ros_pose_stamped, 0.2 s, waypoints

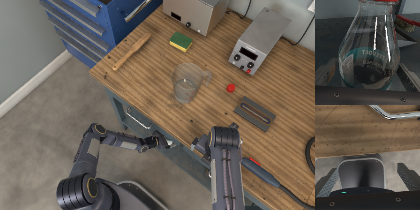R 435 -93 863, 0 0 -100, 0 -100 0, 110. L 590 133 310, 84 -42 -34, -45 -89 0, 110. Camera 186 -63 1683, 33 26 -90, 62 -78 0
right_pose: {position: {x: 0.4355, y: -0.0931, z: 0.8628}, orientation: {x: 1.000, y: 0.000, z: -0.001, w: 0.000}}
right_gripper: {position: 0.1100}
left_pose: {position: {x: 0.5898, y: 0.1328, z: 0.3104}, orientation: {x: 0.797, y: -0.189, z: 0.557, w: 0.134}}
left_gripper: {position: 0.1099}

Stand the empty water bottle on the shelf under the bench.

right_pose: {position: {x: 0.4356, y: -0.0931, z: 0.8626}, orientation: {x: 1.000, y: 0.000, z: -0.001, w: 0.000}}
left_pose: {position: {x: 0.5899, y: 0.1331, z: 0.3104}, orientation: {x: 0.798, y: -0.190, z: 0.557, w: 0.133}}
